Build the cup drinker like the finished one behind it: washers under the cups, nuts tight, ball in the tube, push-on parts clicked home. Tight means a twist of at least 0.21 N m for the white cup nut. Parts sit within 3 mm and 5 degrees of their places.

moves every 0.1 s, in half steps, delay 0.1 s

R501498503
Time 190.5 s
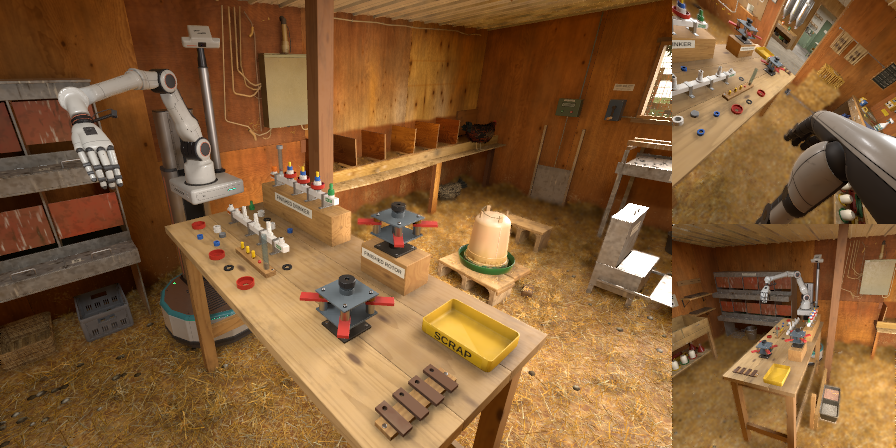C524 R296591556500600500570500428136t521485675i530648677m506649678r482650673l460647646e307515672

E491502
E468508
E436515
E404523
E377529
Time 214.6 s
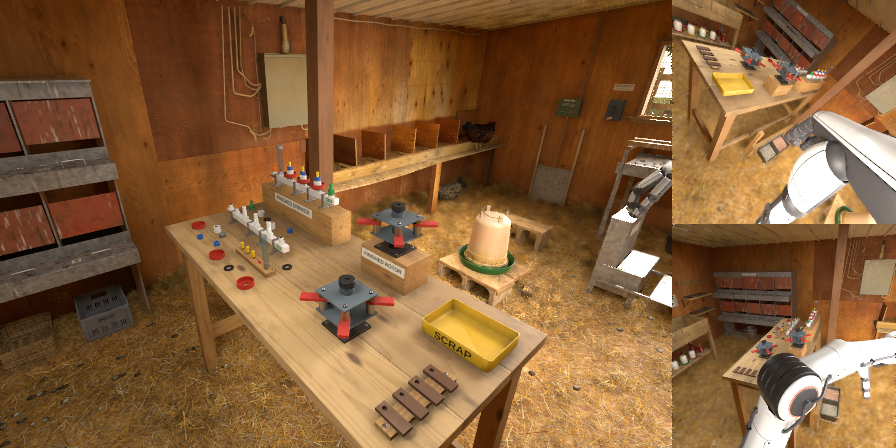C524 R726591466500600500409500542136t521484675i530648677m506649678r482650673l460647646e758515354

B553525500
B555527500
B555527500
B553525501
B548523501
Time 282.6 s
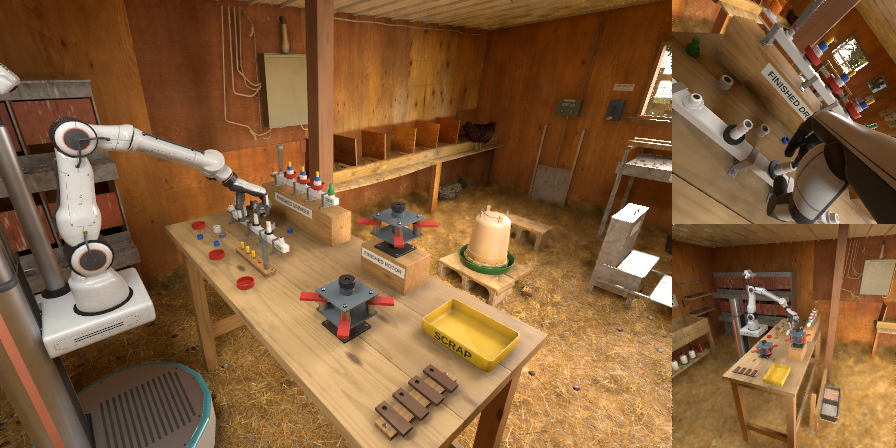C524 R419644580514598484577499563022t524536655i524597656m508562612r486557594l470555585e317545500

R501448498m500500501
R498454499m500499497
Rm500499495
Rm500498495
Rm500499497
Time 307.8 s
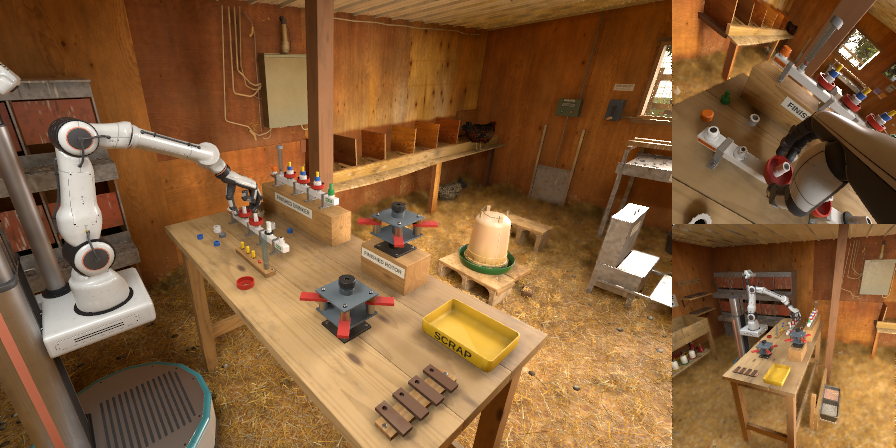C524 R402641601500600500578500563050t522530676i534601678m509602678r486561580l469560572e316545501

R500500497
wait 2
Rt501507499i499496499m500497499
Rt500499500i500499500m500499500
Ri500501500m500501500
Rt500499500i500502500m500502500
Rt500499500i500503500m500503500
Rt500498500i500503500m500503500
Rt500494500i500506500m500506500r500497504l501497503
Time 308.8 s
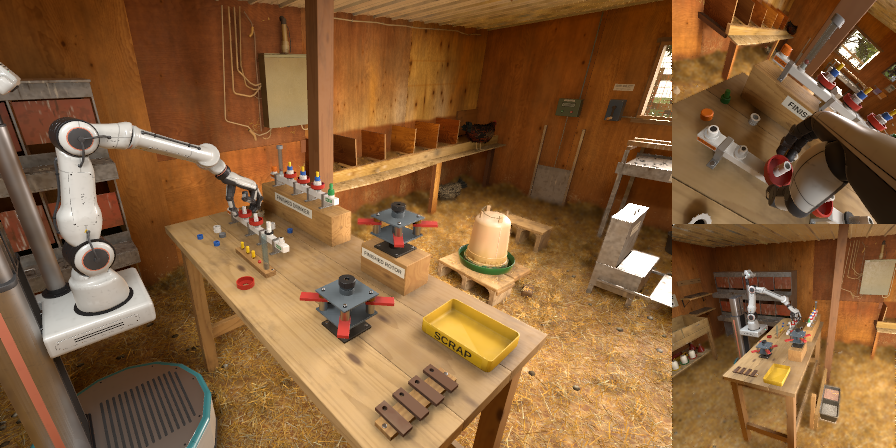C524 R403641601500600500578500563054t522528677i534603678m509604678r486561580l469560572e316545501

Rt499495500r500496505l501497505
Ri500504500r500498508l501497508
Rr500499505
Rr500500503l501499504
Rr500500503l500500503
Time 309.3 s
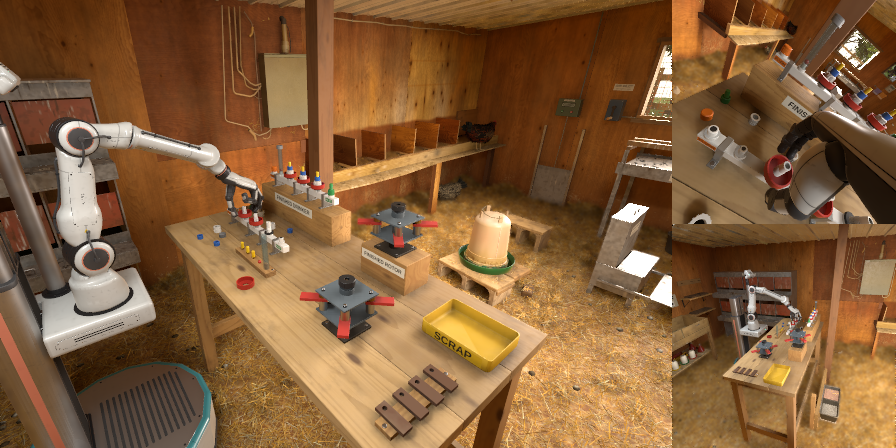C524 R403641601500600500578500563066t521523677i534610678m509610678r486558588l470556580e316545501

Rr500500503
Rr500500503l500500502
Rr500500503l501500502
R498484499
R498460499
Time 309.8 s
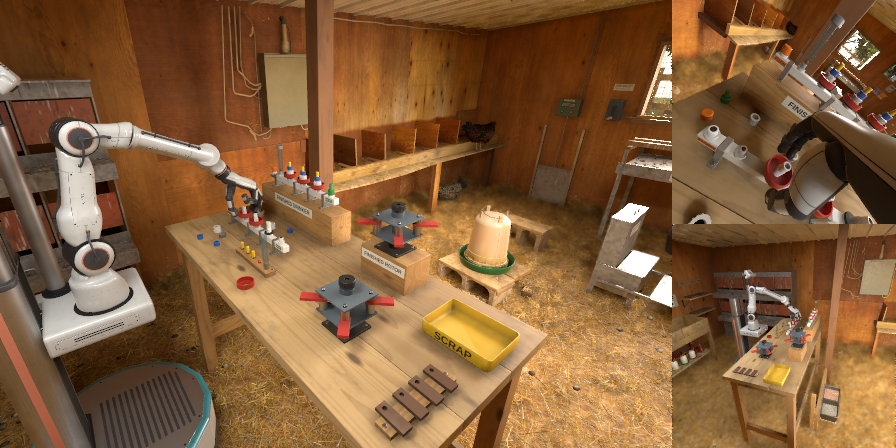C524 R403641601500600500578500563066t521523677i534610678m509610678r486557592l469555584e316545501

R501436496t500495500i500506500m500506500
R502422494t500494500
R505424479500502500500
R509440455500506500500
R514458432499512502500
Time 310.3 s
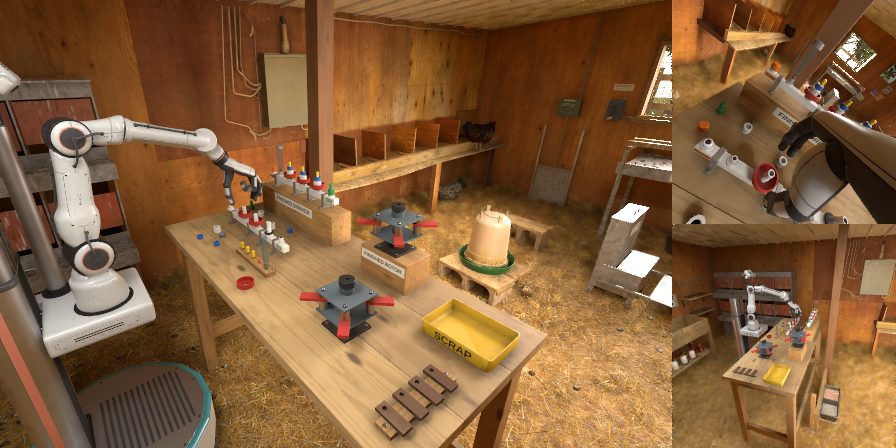C524 R403625599500600500578499563077t521517677i534616678m509616678r486558593l470555585e313544497

R518470415499514502500
R522476403500516500500
R522482398500516500500
R521486397497516500500
R522488398497516500500
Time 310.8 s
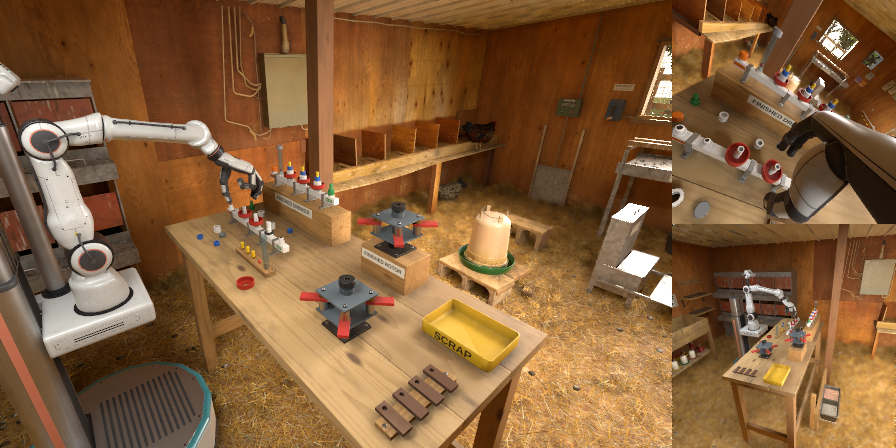C524 R408617576500600502586499552078t521517677i534616678m509616678r486558593l470555585e303544487

R523490401497516500500
R524492397497516500500
R524494397497518500500
R522496398496518499500
R522498398496516499500
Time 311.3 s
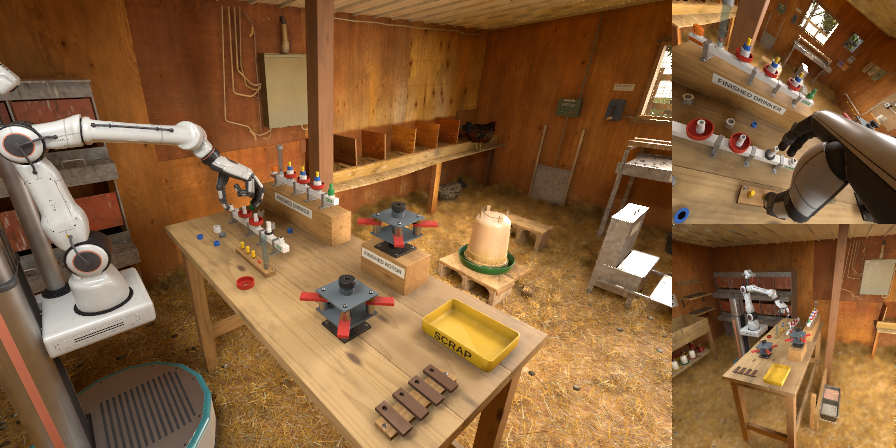C524 R414614548500600502593500538078t521517677i534616678m509616678r486558593l470555585e293545484

R522502398497516500500
R524506400498516499500
R524508400498516499500
R522516398497516500500
R521524400496516499500
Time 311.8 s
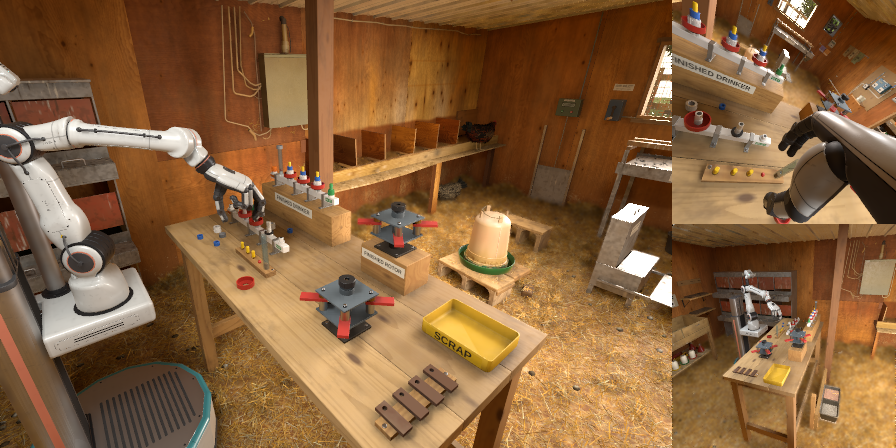C524 R420615520500600502597499523078t521517677i534616678m509616678r486558593l470555585e288546487

R521538407496516499500
R520552416497516500500
R515570433497512500500
R512584452498508499500
R507594473
